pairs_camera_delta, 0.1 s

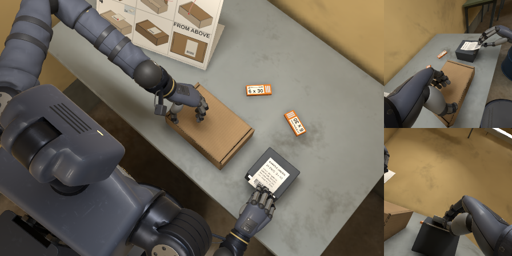R 194 178 1242, 37 -62 69, 41 -56 -72, 0, tips 15 40 123, 20 51 125, 4 52 126, -12 52 121, -28 50 110. L -13 -27 1254, -3 58 82, -98 13 -12, 50, tips 15 -13 125, 21 -78 125, 4 -79 126, -13 -80 122, -28 -82 109. Base. Camera 1332, 0 -33 -94

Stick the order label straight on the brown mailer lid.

R: position x=-1 y=-7 z=-24 rotation rx=+0.0 ry=-0.1 rz=+0.0 grip=+1 thumb thumb_x=+1 thumb_y=+12 thumb_z=-5 index index_x=+0 index_y=-7 index_z=-3 middle middle_x=+0 middle_y=-7 middle_z=-4 ring ring_x=+0 ring_y=+1 ring_z=+0 little little_x=+0 little_y=+0 little_z=+0 | L: position x=+6 y=-37 z=-2 rotation rx=+2.2 ry=+2.6 rz=+7.3 grip=-8 thumb thumb_x=+0 thumb_y=-4 thumb_z=+0 index index_x=+0 index_y=+5 index_z=+0 middle middle_x=+0 middle_y=+5 middle_z=+0 ring ring_x=+0 ring_y=+5 ring_z=+0 little little_x=+0 little_y=+5 little_z=+0 | base forward=+0 left=+0 turn_left=+0.0
